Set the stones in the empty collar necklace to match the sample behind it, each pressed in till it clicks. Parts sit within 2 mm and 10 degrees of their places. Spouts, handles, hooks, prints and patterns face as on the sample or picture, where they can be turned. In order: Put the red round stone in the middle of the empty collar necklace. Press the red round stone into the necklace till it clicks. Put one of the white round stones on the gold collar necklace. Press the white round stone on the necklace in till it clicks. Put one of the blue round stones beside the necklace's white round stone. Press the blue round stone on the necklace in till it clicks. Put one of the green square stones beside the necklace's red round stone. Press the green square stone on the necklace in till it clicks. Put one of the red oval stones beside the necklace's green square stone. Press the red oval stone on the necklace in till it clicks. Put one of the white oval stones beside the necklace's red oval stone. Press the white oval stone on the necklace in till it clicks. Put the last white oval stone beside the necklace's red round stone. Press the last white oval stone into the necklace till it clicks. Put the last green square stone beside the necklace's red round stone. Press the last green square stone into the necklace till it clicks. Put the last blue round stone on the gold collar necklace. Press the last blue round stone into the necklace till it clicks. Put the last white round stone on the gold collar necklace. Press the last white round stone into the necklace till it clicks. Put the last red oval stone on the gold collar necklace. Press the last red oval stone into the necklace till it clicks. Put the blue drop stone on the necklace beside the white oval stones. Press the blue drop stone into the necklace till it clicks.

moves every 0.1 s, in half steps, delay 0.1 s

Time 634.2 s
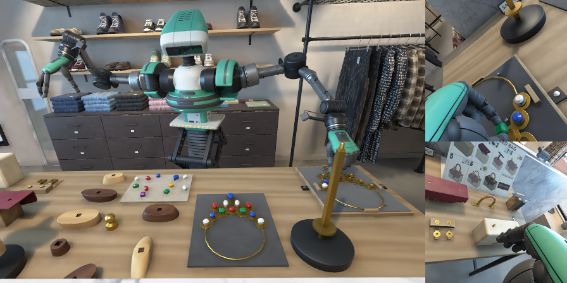C523 R345529462500600500438500421096t515488623i521606624m504606625r487607622l472604602e345525552 L599595401500600500501500600002t516464624i515437625m507455564r489458557l478459552e594514503

hold
hold
hold
L500504504500502500500
L503508508500504500500
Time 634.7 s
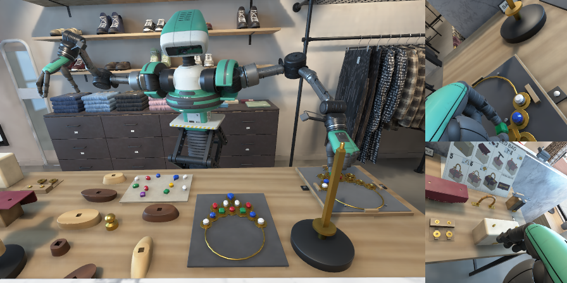C523 R345529462500600500438500421096t515488623i521606624m504606625r487607622l472604602e345525552 L599595401500600500501500600002t516464624i515437625m507455564r489458557l478459552e594514503

L503512508
L502512504
L500514502
L500514500t500493498
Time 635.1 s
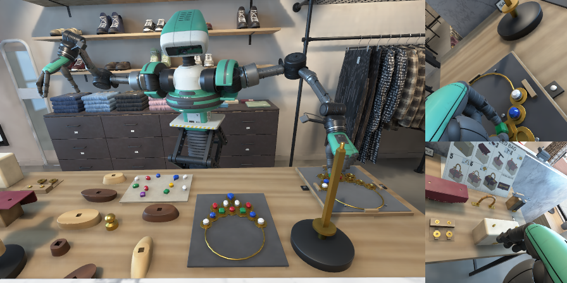C523 R345529462500600500438500421096t515488623i521606624m504606625r487607622l472604602e345525552 L600597403500600500503500600002t516464624i515437625m507455564r489458557l478459552e594514503

L500510500
L500506500t500494499i501505499
Lt500498500i500502500
Lt500501500i500499500
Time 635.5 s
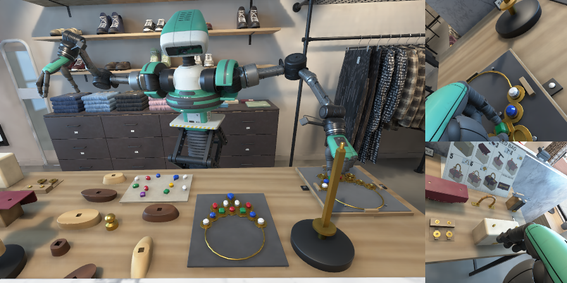C523 R345529462500600500438500421096t515488623i521606624m504606625r487607622l472604602e345525552 L599599403500600500503500600003t516464624i515437625m507455564r489458557l478459552e594515502

Li500499500
Lt500502500i500498500
Lt501502500
Li500498500
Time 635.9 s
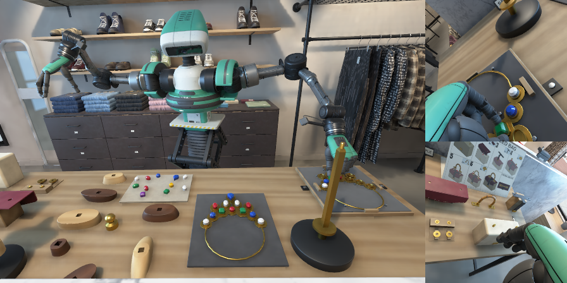C523 R345529462500600500438500421096t515488623i521606624m504606625r487607622l472604602e345525552 L600599403500600500503500600006t516466625i515434626m507455564r489458557l478459552e594515502

hold
L500500500t500502500i500500499m500500501r500500501l500500501
Lt499503500i500502500m500499503r500501504l500501504
Lt499503500m500500506l500501503
Lt499503500i500502500l500500503
Lm499499503r500500502l501500502
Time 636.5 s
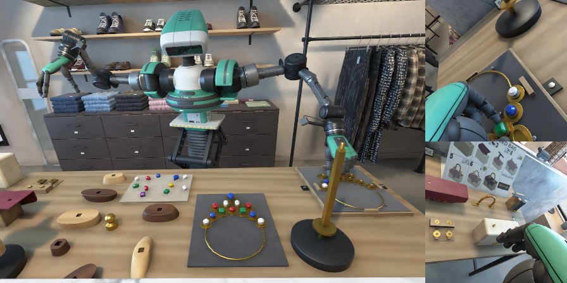C523 R345529462500600500438500421096t515488623i521606624m504606625r487607622l472604602e345525552 L600599403500600500503500600009t516469625i515434626m507455567r490459560l478460555e594515502

Lm500500502r500500502
Lm500500502l501500502
L500498500r500500502
L500490500l500500501
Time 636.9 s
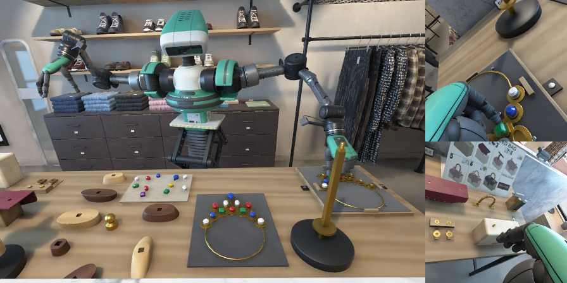C523 R345529462500600500438500421096t515488623i521606624m504606625r487607622l472604602e345525552 L599599403500600500503500600010t516470624i515435625m507455571r490459563l478460558e594515502

L500480500t499497500i500502500m500501503r500501503l500501502
L500478498t499495500i500505500
L500484496t500495500
Lt500495500i500505500l501500500
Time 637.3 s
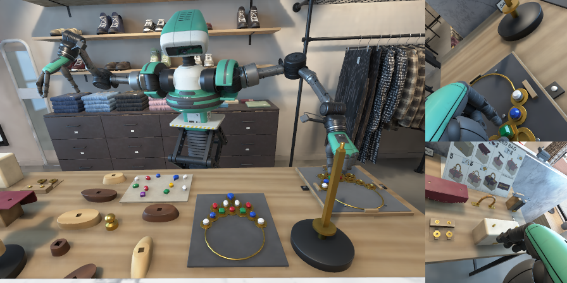C523 R345529462500600500438500421096t515488623i521606624m504606625r487607622l472604602e345525552 L599596402500600500503500600005t515467625i515438625m507456574r490460566l478461560e594514503

L500496498t500498500
Lt501492498i501508498m500500499r500500499l501500499
L500500500t500498500i500502500m499500500r501500500l501500500
L500508500t501495498i501505498
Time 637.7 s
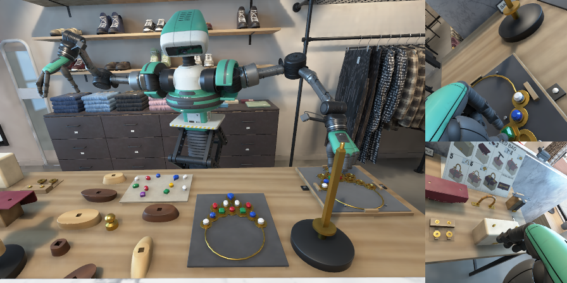C523 R345529462500600500438500421096t515488623i521606624m504606625r487607622l472604602e345525552 L600595402500600500503500600000t515462624i516445625m507456574r490460566l479461559e594514503

L500516500t501490497i502509497m500500497r500499498l500500498
L500522502t500499500i500501500m500500501r499500500l499500500
L502522502500498500500t500496499i500504499m500500499r499500499l500500499
L504528504t500497499i500502499m500500498r500500498l500499498
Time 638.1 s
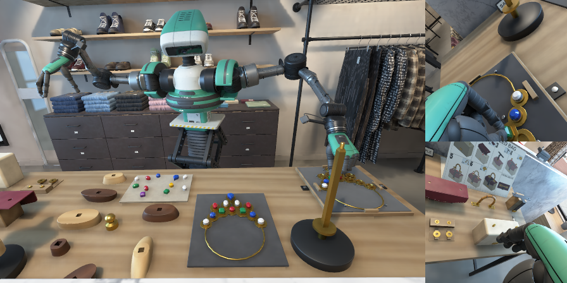C523 R345529462500600500438500421096t515488623i521606624m504606625r487607622l472604602e345525552 L599597402500600499503501600000t516459623i517447624m506457573r490460565l478461559e594515502

L508534503r500500497
L506536503m500500497r500500497l501500497
L504536502m500500497r500500497l501499498
L502536502m500500497l500499498
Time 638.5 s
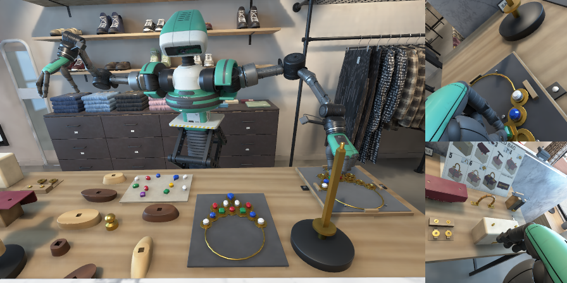C523 R344529463500600499438500421096t515488623i521606624m504606625r487607622l472604602e345525552 L600598402500600498502502600000t516459623i517447624m506456570r490460562l479460556e594515502

L502536504m500500497r500499498
L503536506
L505536508
L505536506
L504536504m500500501
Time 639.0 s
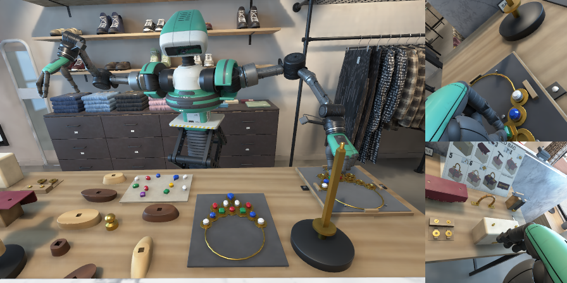C523 R345529462500600499438500421096t515488623i521606624m504606625r487607622l472604602e345525552 L600598402500600498502502600000t516459623i517446624m506456567r490459560l478459554e594515502

hold
hold
L504528504
L504516504
L504494504
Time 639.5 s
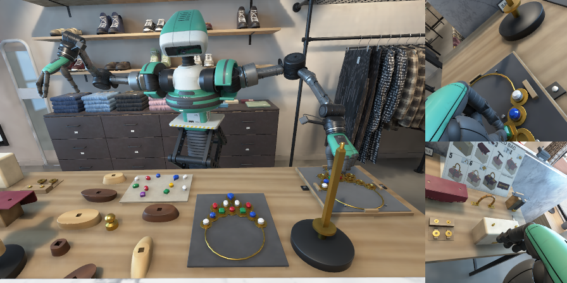C523 R345529462500600499438500421096t515488623i521606624m504606625r487607622l472604602e345525552 L600598402500600498502502600000t516459623i517446624m506456568r490459560l478459554e594515502

L504472504r500500501
L498460502502498500500t500503500i500499500m500500502r500500502l501500501
L484460501t500511501i499490501r500499503l500500502
L464476499500496500500t499516501i498485501m500500502r500500504l501502504
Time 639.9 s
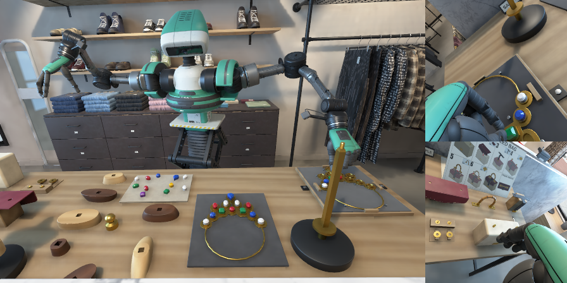C523 R346528462500600500438500421096t515488623i521606624m504606625r487607622l472604602e345525552 L600592402500600500501500600000t516460623i517446624m506456569r490459561l479459555e594513504

L445490495500494500500t499514501i498486501m500500502r500499503
L421500493500492500500m500500502r500500502l501501503
L403500492500490500500m500500502r500500502l500500502e497492486
L389500494500490500500m500500502r500501501
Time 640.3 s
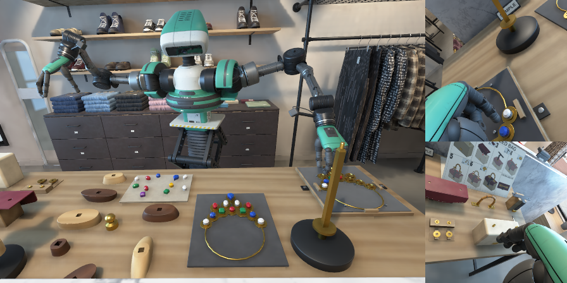C523 R346528462500600500438500421096t515488623i521606624m504606625r487607622l472604602e345525552 L587590401500600500497500600016t515475624i515431625m506456571r490459565l479461559e593509504

L387498494500488500500m500500502r500501501
L385500494500488500500m500500502
L387500494500488502500
L387500494500488502500
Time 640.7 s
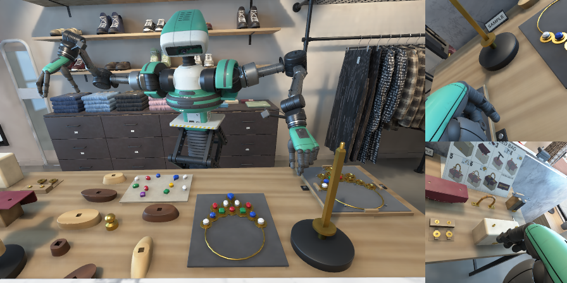C523 R345529462500600500438500421096t515488623i521606624m504606625r487607622l472604602e345525552 L564590400501600500489501599017t515475624i515430625m506456574r490460566l479461560e593512499

L387500494502488500500
L387500496502488500500
L387500496500490500500
L387500496500490500500
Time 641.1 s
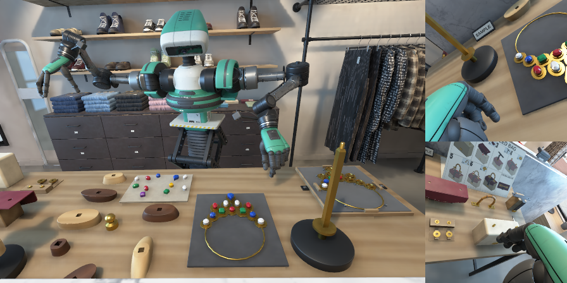C523 R345529462500600500438500421096t515488623i521606624m504606625r487607622l472604602e345525552 L541590399500600500481500598017t515475624i515430625m506456574r490460566l479461560e592523488

L387500498500490500500
L387500498500488500500
L387500498500488500500e431580418
L388500500500488498500e421570421
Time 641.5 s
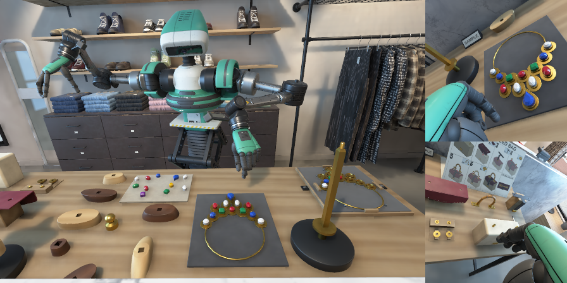C523 R346528462500600500438500421096t515488623i521606624m504606625r487607622l472604602e345525552 L518590398500600500473500596017t515475624i515430625m506456574r490460566l479461560e584540473

L388500500500490498500
L388500500500490500500
L390500500500490500500
L390500502500488500500
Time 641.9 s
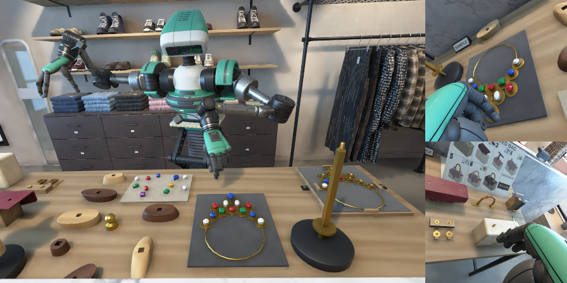C523 R345529462500600500438500421096t515488623i521606624m504606625r487607622l472604602e345525552 L495590398500600500465500594017t515475624i515430625m506456574r490460566l479461560e567553457

L388500502500488500500e389522452
L388500504500488500500e388514458
L390498504500490500500e387508466
L390500504500490500500e385506476
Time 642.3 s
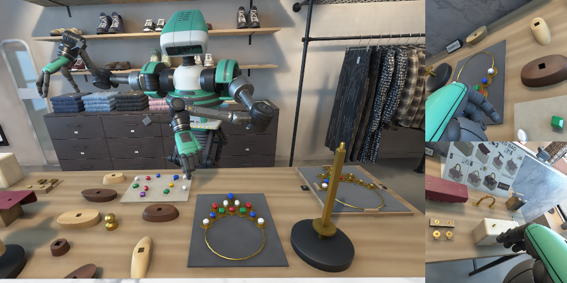C523 R345529462500600500438500421096t515488623i521606624m504606625r487607622l472604602e345525552 L473591398500600500457500590017t515475624i515430625m506456574r490460566l479461560e545558447

L390498504500490500500e386498484
L396504503498488500500e391496494
L404510504498490500500e400496501
L422518505498492500500e420496507
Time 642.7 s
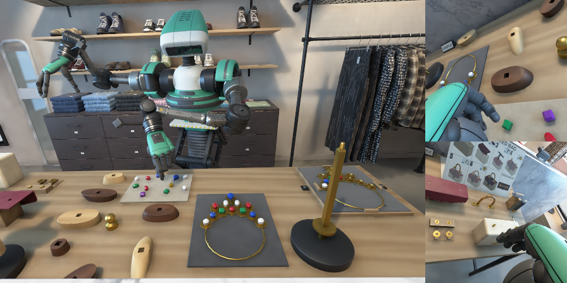C523 R345529462500600500438500421096t515488623i521606624m504606625r487607622l472604602e345525552 L451591399501600500450500587017t515475624i515430625m506456574r490460566l479461560e521559444

L442524503500494502500e444492505
L468520501e472490502
L488516501e490492499
Le500496498
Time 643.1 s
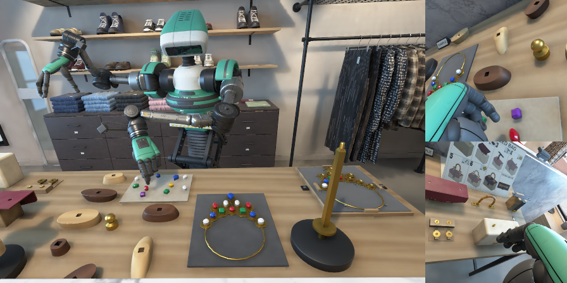C523 R345529462500600500438500421096t515488623i521606624m504606625r487607622l472604602e345525552 L440595399500600500447500585017t515475624i515430625m506456574r490460566l479461560e508557445

L500504500
L500500500
hold
L500500500
L500508500500504500500
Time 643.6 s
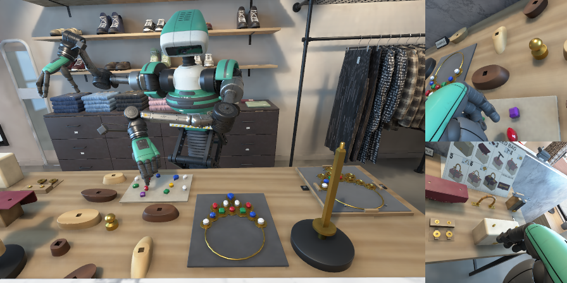C523 R345529462500600500438500421096t515488623i521606624m504606625r487607622l472604602e345525552 L440596399500600500447500585017t515475624i515430625m506456574r490460566l479461560e509556444

L498516498500506500500
L498522498500508500500
L498524498
L500522500
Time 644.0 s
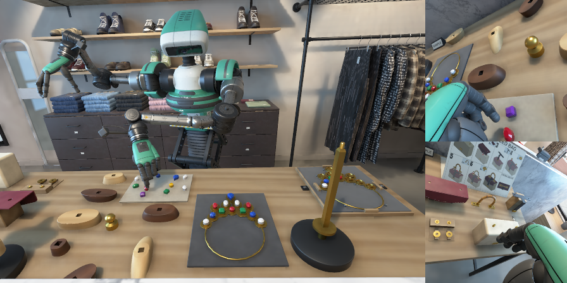C523 R345529462500600500438500421096t515488623i521606624m504606625r487607622l472604602e345525552 L440599399500600500450500587017t515475624i515430625m506456574r490460566l479461560e509558445

L500516500
L500512500
L500508500
hold
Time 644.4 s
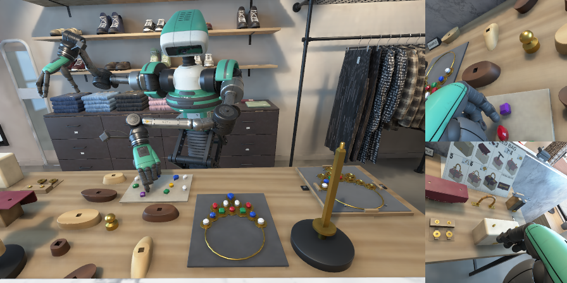C523 R345529462500600500438500421096t515488623i521606624m504606625r487607622l472604602e345525552 L440603399500600500451500587017t515475624i515430625m506456574r490460566l479461560e509559445

hold
Lt500496500i500504500
hold
Li500504500
Lt500497500i500505500
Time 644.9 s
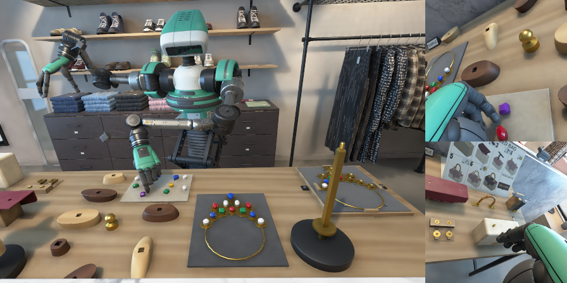C523 R345529462500600500438500421096t515488623i521606624m504606625r487607622l472604602e345525552 L440603399500600500451500587014t515473624i515432625m506456574r490460566l479461560e509559445

Lt500497500i500505500
Lt500497500i500506500
Lt500497501i501506500
Lt500501500i500503499
Lt501496499i501507498m500500499r500500499l500500499
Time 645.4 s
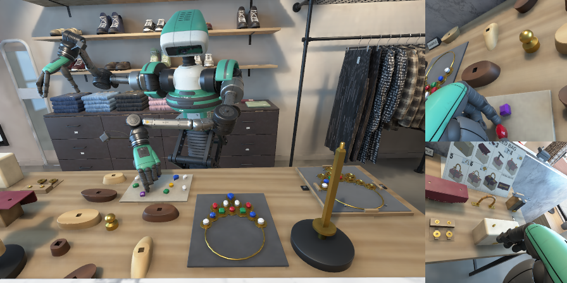C523 R345529462500600500438500421096t515488623i521606624m504606625r487607622l472604602e345525552 L440603399500600500451500587009t515470624i515435626m506456574r490460566l479461560e509559445

Lt501493497i501508497m500500497r500500497l501500497
Li501507498
Lt501492498i501508498m500500497r500500497
Lm500500497r500500497l500500497
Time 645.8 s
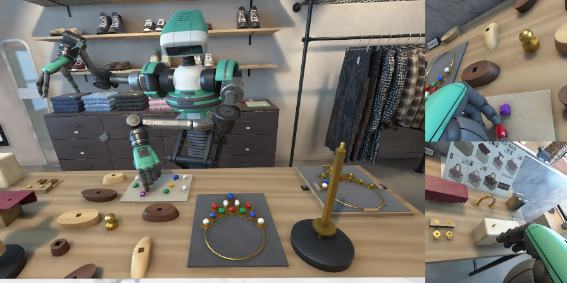C523 R345529462500600500438500421096t515488623i521606624m504606625r487607622l472604602e345525552 L440603399500600500451500587008t515470624i515437625m506456572r490460564l479461557e509559445

Lm500500497
Lm500500497r500500497
L500496500m500500497r500499497l500499498
L500488500
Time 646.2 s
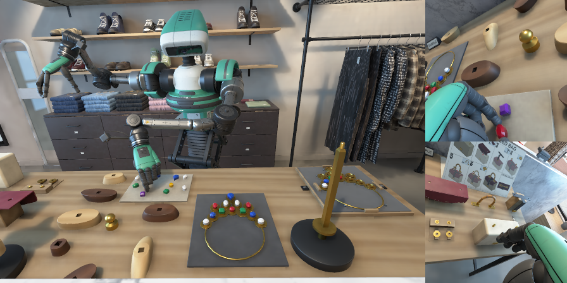C523 R345529462500600500438500421096t515488623i521606624m504606625r487607622l472604602e345525552 L440603399500600500451500587008t515469624i515437625m507456568r490460561l479461555e509559445

L500470500m500500497
L504450500r499499499l500499499
L514444499500502500500
L530450497500504500500e533480487
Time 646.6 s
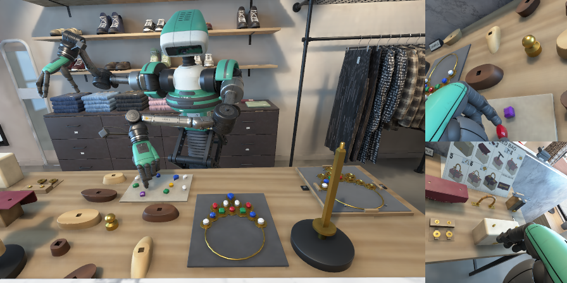C523 R345529462500600500438500421096t515488623i521606624m504606625r487607622l472604602e345525552 L440598399500600500451500587008t515469624i515437625m507456565r490459558l479460553e509558445

L554468493500506498500e555488487
L576484491500508500500e578496491
L592496492500510500500
L602498491500510500500
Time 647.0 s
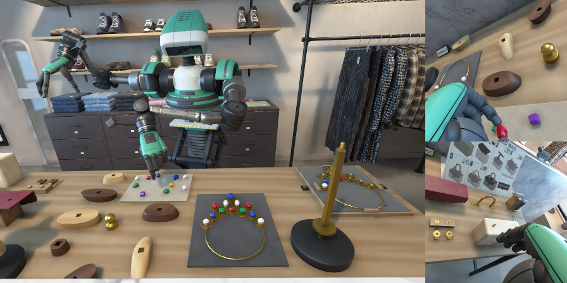C523 R345529462500600500438500421096t515488623i521606624m504606625r487607622l472604602e345525552 L449590398500600500455500589008t515469624i515437625m507456565r490458558l478459553e520555442

L606500493500510500500
L608500495500510500500
L608500497502510500500e609486529
L608500496502510500500e607480535
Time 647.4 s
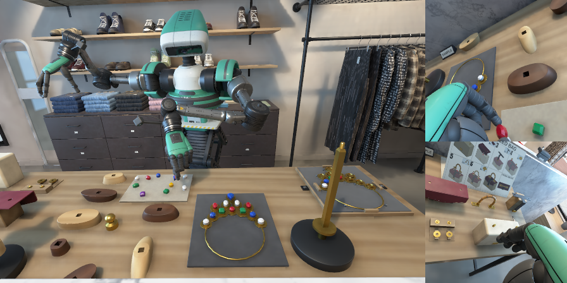C523 R345529462500600500438500421096t515488623i521606624m504606625r487607622l472604602e345525552 L470590396500600499461501592008t515469624i515437625m507456565r490458558l478459553e541556445

L608498496500510500500e604476541
L608502500500510498500e603474551
L608500500500510500500
L609500502502510500500
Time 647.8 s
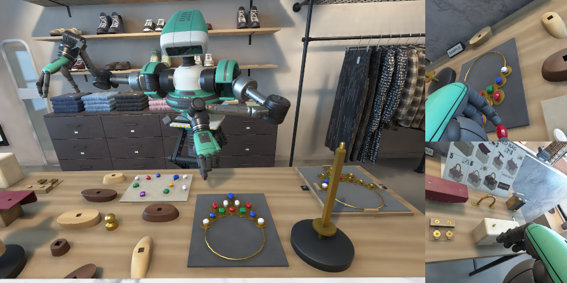C523 R345529462500600500438500421096t515488623i521606624m504606625r487607622l472604602e345525552 L493590396500600499468501595008t515469624i515437625m507456565r490458558l478459553e563551454

L611500504502510500500
L611498504500510500500
L611498504500510500500
L611500506500510500500
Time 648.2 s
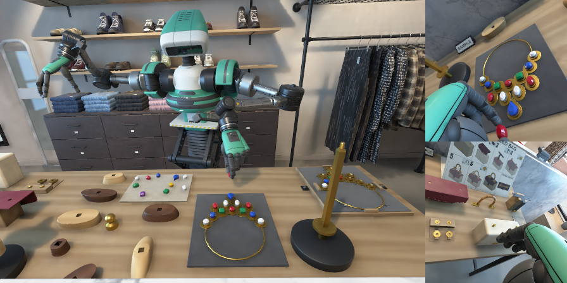C523 R345529462500600500438500421096t515488623i521606624m504606625r487607622l472604602e345525552 L515590397500600500475500597008t515469624i515437625m507456565r490458558l478459553e581542468

L611500508500510500500
L612500512500510500500
L613500512500512502500
L613500512500512502500e519436577
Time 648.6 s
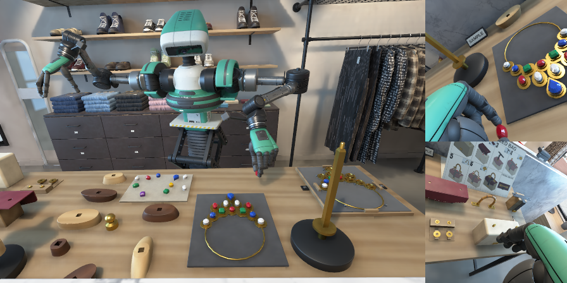C523 R345529462500600500438500421096t515488623i521606624m504606625r487607622l472604602e345525552 L537590398501600500483500599008t515469624i515437625m507456565r490458558l478459553e591527484

L615498512500510500500
L614498514500510500500
L616500516500510500500
L614500518498510500500
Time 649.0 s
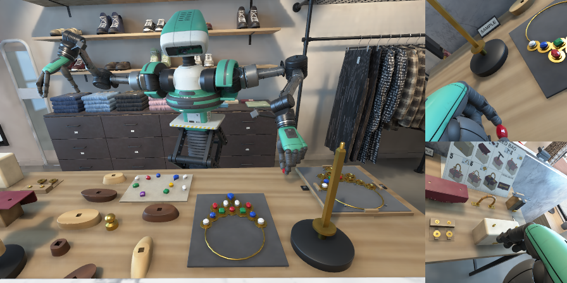C523 R345529462500600500438500421096t515488623i521606624m504606625r487607622l472604602e345525552 L561590401500600500491500600008t515469624i515437625m507456565r490458558l478459553e594515498

L612502518498510500500
L608506519500510500500
L592512518500508500500
L571518514500506500500
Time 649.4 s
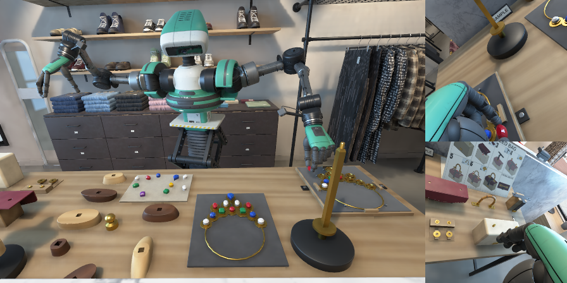C523 R345529462500600500438500421096t515488623i521606624m504606625r487607622l472604602e345525552 L583591405500600500498500600008t515469624i515437625m507456565r490458558l478459553e593509506

L547520510500504500500
L524516504500504500500
L508510503
hold
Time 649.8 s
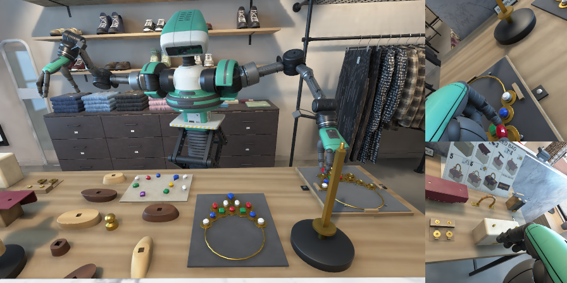C523 R346529462500600500438500421096t515488623i521606624m504606625r487607622l472604602e345525552 L595594407500600500501500600008t515469624i515437625m507456565r490458558l478459553e594511508

hold
hold
L500504500500496500500
L498508500500492500500
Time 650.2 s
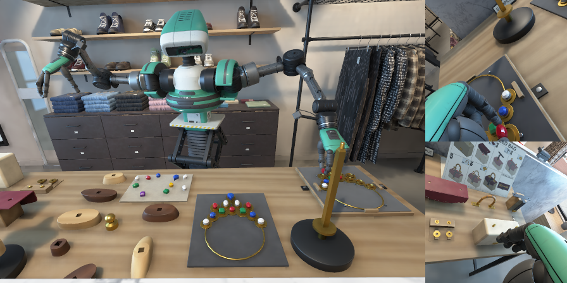C523 R345529462500600500438500421096t515488623i521606624m504606625r487607622l472604602e345525552 L595595407500600500502500600008t515469624i515437625m507456565r490458558l478459553e594511508

L498512500500492500500
L498512502500494500500
L500512502
L500512500
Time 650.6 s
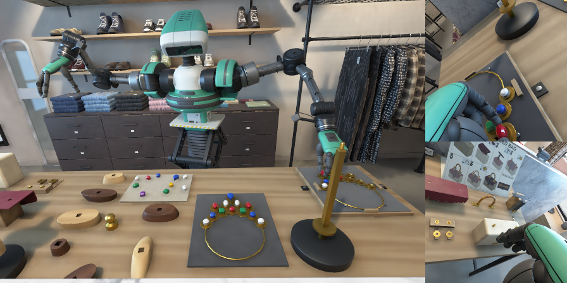C523 R345529462500600500438500421096t515488623i521606624m504606625r487607622l472604602e345525552 L594597407500600500497500600008t515469624i515437625m507456565r490458558l478459553e594510507

L500510500
L500508500t501494499i501505499
Lt500498500i500502500
Lt500501500i500499500
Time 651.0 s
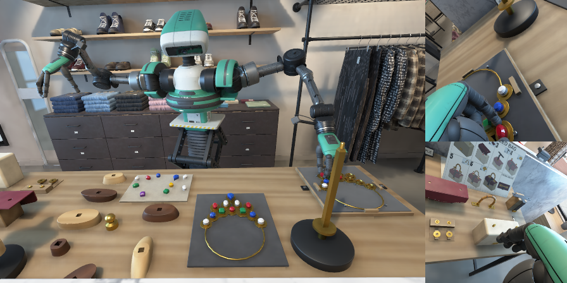C523 R345529462500600500438500421096t515488623i521606624m504606625r487607622l472604602e345525552 L594599407500600500497500600008t515470624i515437626m507456565r490458558l478459553e594510506

Lt500501500i500499500
Lt500502500i500498500
Lt500503500i500498500
hold
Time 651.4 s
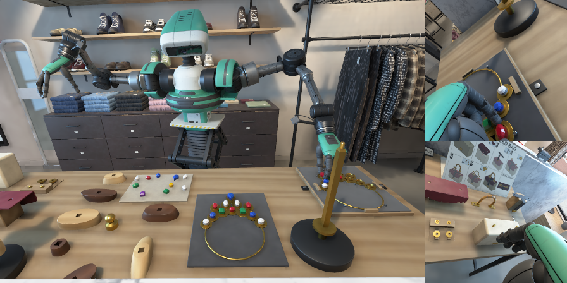C523 R345529462500600500438500421096t515488623i521606624m504606625r487607622l472604602e345525552 L594599407500600500497500600011t515471624i515435626m507456565r490458558l478459553e594511506

Lt500501500
Li500499500m500501503r500500502l500501502
Lm500501505l500501504
Lr500501506
Lt500501500l500500503
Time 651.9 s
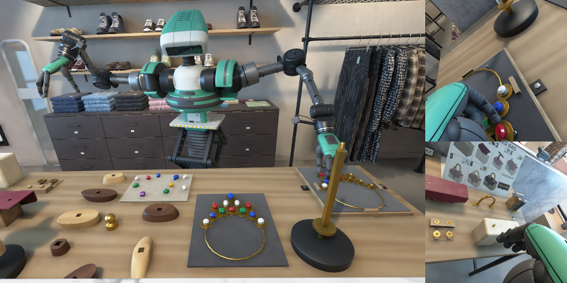C523 R345529462500600500438500421096t515488623i521606624m504606625r487607622l472604602e345525552 L594599407500600500497500600013t515473624i515433626m507457567r490459559l478460554e594511506

Lm500500502r500501505
Lm500500502r500500502l501500502
Lr500500502
L500498500m499500502
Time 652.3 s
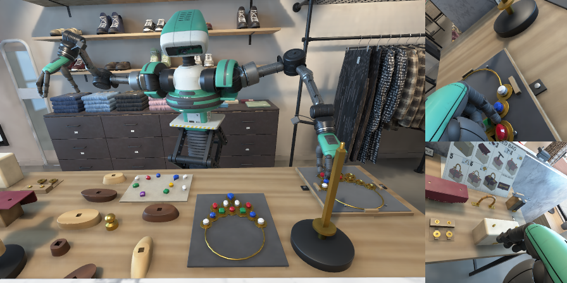C523 R345529462500600500438500421096t515488623i521606624m504606625r487607622l472604602e345525552 L594599407500600500497500600014t515474624i515433626m507457571r490460565l478460558e594511506

L500490500m499500502l500501501
L500482500t500497500i500504500m500499503
L500480500t500491500i500507500
L500482500t500489500
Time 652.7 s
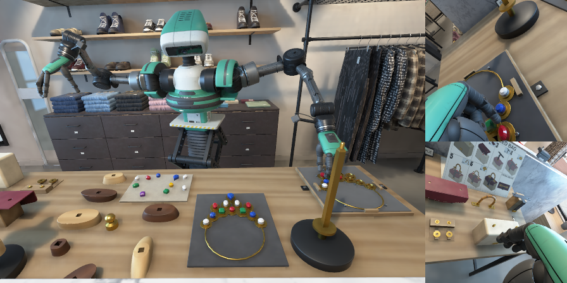C523 R345529462500600500438500421096t515488623i521606624m504606625r487607622l472604602e345525552 L594597407500600500497500600012t515473624i515434626m506457573r490460566l478461559e594510506

Lt500495500i500507500
Lt500496500i500505500
Lt500496499i501508498l501500500
L502502500t500499500i500502499
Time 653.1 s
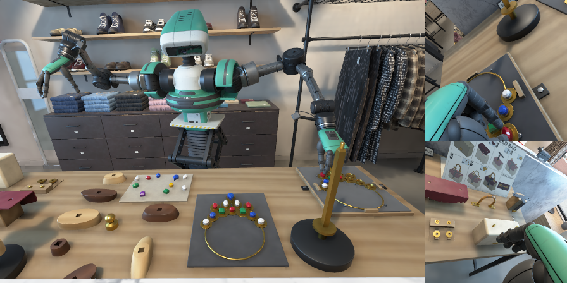C523 R345529462500600500438500421096t515488623i521606624m504606625r487607622l472604602e345525552 L594595407500600500497500600000t515464624i516442626m507456574r490460566l478461559e594510507

L502508500t500499500
L500514500
L500520502500494500500
L502522502500490498500
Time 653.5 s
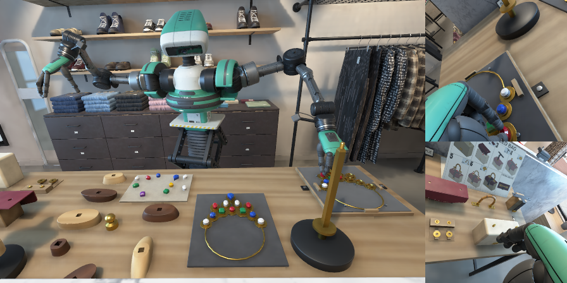C523 R345529462500600500438500421096t515488623i521606624m504606625r487607622l472604602e345525552 L595597407500600500496500600000t515463624i516444625m507456574r490460566l479461559e594510506

L504528504502492500500
L506532503502496500500i500500501
L506534501t501500500
L504534500t500497499i500502499
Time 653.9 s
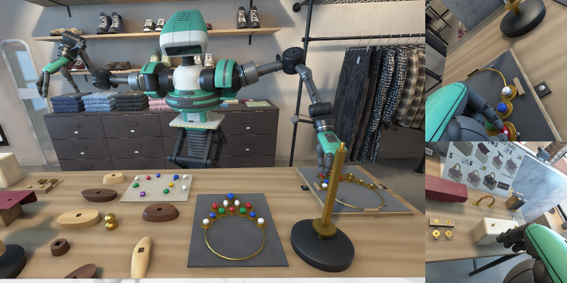C523 R345529462500600499438500421096t515488623i521606624m504606625r487607622l472604602e345525552 L595598407500600498491502600000t515463624i516444625m507456574r490460566l479461559e593509505

L502534502t501493498i501504498m500500497r500500497l500500498
L500534504t501494499i501503499
L503534506t501493498i501505498m500500497l501500497
Lt501493498m500500497r500500497
